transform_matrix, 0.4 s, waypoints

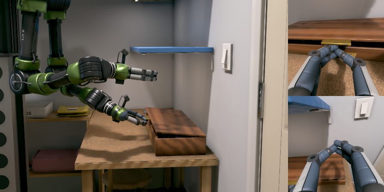R 501 -310 299, 99 -1 -14, -1 -100 0, 0, tips 0 -4 144, 12 3 147, -12 4 146. L 486 -76 76, 91 16 -39, 10 -98 -18, 0, tips 0 5 144, 12 -3 146, -12 -3 146. Base. Camera 353 -1629 410, 9 99 -14, 100 -9 -1
right matrix: 0.141 -0.005 0.990 0.501 -0.001 -1.000 -0.005 -0.310 0.990 -0.001 -0.141 0.299; gripper: 0.000; thumb: 0.000 -0.004 0.144; index: 0.012 0.003 0.147; middle: -0.012 0.004 0.146
left matrix: 0.413 0.099 0.905 0.486 -0.123 -0.979 0.163 -0.076 0.902 -0.178 -0.392 0.076; gripper: 0.000; thumb: 0.000 0.005 0.144; index: 0.012 -0.003 0.146; middle: -0.012 -0.003 0.146
base: 0.000 0.000 0.000

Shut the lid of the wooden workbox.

right matrix: 0.141 -0.005 0.990 0.501 -0.001 -1.000 -0.005 -0.311 0.990 -0.001 -0.141 0.299; thumb: 0.000 -0.003 0.144; index: 0.012 0.002 0.146; middle: -0.012 0.003 0.146
left matrix: 0.423 0.085 0.902 0.485 -0.135 -0.979 0.155 -0.076 0.896 -0.188 -0.403 0.064
